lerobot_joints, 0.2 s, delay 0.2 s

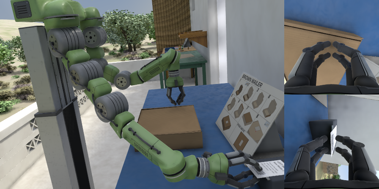R joints 38 38 0 29 110 -53 -97, 720 -467 75, 97 15 -21, 20 4 98, 20, tips 18 -18 147, 18 18 146, -18 18 146, -18 -18 147. L joints -6 -4 51 71 69 -159 -94, 502 151 121, 0 0 -100, 98 18 0, 4, tips 18 10 147, 18 -10 146, -18 -10 147, -18 10 146. Torso joints 738. Base. Camera 500 -1163 544, -14 95 -26, 99 11 -12
{"right_j1.pos": 37.7, "right_j2.pos": 37.8, "right_j3.pos": -0.3, "right_j4.pos": 29.5, "right_j5.pos": 110.1, "right_j6.pos": -53.0, "right_j7.pos": -97.1, "right_grip.pos": 16, "right_thumb_x.pos": 18.5, "right_thumb_y.pos": -17.8, "right_thumb_z.pos": 146.9, "right_index_x.pos": 18.4, "right_index_y.pos": 17.9, "right_index_z.pos": 146.4, "right_middle_x.pos": -18.4, "right_middle_y.pos": 18.0, "right_middle_z.pos": 146.5, "right_ring_x.pos": -18.4, "right_ring_y.pos": -17.5, "right_ring_z.pos": 146.5, "left_j1.pos": -6.2, "left_j2.pos": -4.4, "left_j3.pos": 50.7, "left_j4.pos": 70.6, "left_j5.pos": 69.4, "left_j6.pos": -158.7, "left_j7.pos": -94.0, "left_grip.pos": 3, "left_thumb_x.pos": 18.0, "left_thumb_y.pos": 9.8, "left_thumb_z.pos": 146.5, "left_index_x.pos": 18.4, "left_index_y.pos": -9.9, "left_index_z.pos": 146.4, "left_middle_x.pos": -18.4, "left_middle_y.pos": -9.9, "left_middle_z.pos": 146.6, "left_ring_x.pos": -18.4, "left_ring_y.pos": 10.1, "left_ring_z.pos": 146.3, "t1.pos": 738.2, "forward.pos": 0.0, "left.pos": 0.0, "turn_left.pos": 0.0}

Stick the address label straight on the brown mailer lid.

{"right_j1.pos": 37.6, "right_j2.pos": 38.5, "right_j3.pos": -0.7, "right_j4.pos": 28.8, "right_j5.pos": 110.3, "right_j6.pos": -52.7, "right_j7.pos": -97.5, "right_grip.pos": 16, "right_thumb_x.pos": 18.5, "right_thumb_y.pos": -18.0, "right_thumb_z.pos": 147.1, "right_index_x.pos": 18.4, "right_index_y.pos": 18.4, "right_index_z.pos": 147.1, "right_middle_x.pos": -18.4, "right_middle_y.pos": 18.5, "right_middle_z.pos": 146.8, "right_ring_x.pos": -18.4, "right_ring_y.pos": -17.6, "right_ring_z.pos": 146.8, "left_j1.pos": -6.2, "left_j2.pos": -4.4, "left_j3.pos": 50.7, "left_j4.pos": 70.5, "left_j5.pos": 69.4, "left_j6.pos": -158.7, "left_j7.pos": -94.0, "left_grip.pos": 3, "left_thumb_x.pos": 18.0, "left_thumb_y.pos": 10.6, "left_thumb_z.pos": 145.9, "left_index_x.pos": 18.4, "left_index_y.pos": -10.2, "left_index_z.pos": 146.5, "left_middle_x.pos": -18.4, "left_middle_y.pos": -9.8, "left_middle_z.pos": 146.6, "left_ring_x.pos": -18.4, "left_ring_y.pos": 10.4, "left_ring_z.pos": 146.1, "t1.pos": 738.2, "forward.pos": 0.1, "left.pos": 0.2, "turn_left.pos": 0.0}
